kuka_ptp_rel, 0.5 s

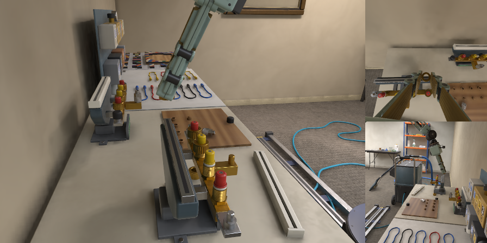R joints -11 50 81 -17 28 34, 1064 155 246, 41 -6 -91, -15 -99 0, 30. Torso joints 191. Base. Camera 1117 659 379, -15 -91 -39, -99 16 1

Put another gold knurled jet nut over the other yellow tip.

PTP_REL {A1 -6.08, A2 -1.67, A3 3.50, A4 -5.81, A5 -0.08, A6 11.37}
GRIP(22.4)
